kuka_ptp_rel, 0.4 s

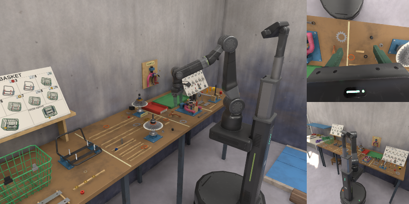R joints -46 19 95 3 70 34, 368 242 190, -8 -2 -100, -18 98 0, 82. Torso joints 445. Base. Camera -466 1502 812, 60 -71 -38, -77 -64 -1

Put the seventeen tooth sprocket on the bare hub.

PTP_REL {A1 12.26, A2 -7.29, A3 10.87, A4 -1.21, A5 -3.70, A6 -11.83}
